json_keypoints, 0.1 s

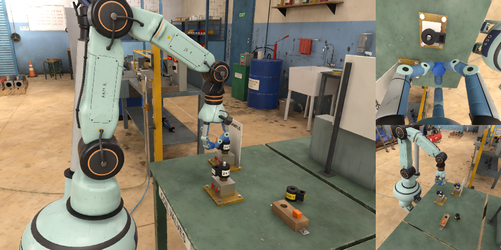R 331 20 1030, -1 2 -100, -92 40 1, 21, tips 0 -18 145, 17 9 145, -16 10 145. Base. Camera -68 -769 1410, 35 88 -33, 93 -36 1
{"arm": {"points": [332.0, 17.6, 1150.0, 350.1, 11.3, 1029.7, 312.1, 27.9, 1030.3], "thumb": [0.0, -18.0, 145.4], "index": [17.0, 9.2, 145.3], "middle": [-16.2, 9.6, 145.3]}, "base": [0.0, 0.0, 0.000]}

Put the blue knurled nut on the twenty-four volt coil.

{"arm": {"points": [354.0, -21.7, 1136.4, 366.7, -25.6, 1016.4, 341.9, -16.1, 1016.4], "thumb": [0.0, 1.2, 135.1], "index": [-7.2, -4.4, 129.8], "middle": [7.1, -5.0, 130.3]}, "base": [-0.2, 0.2, 0.000]}
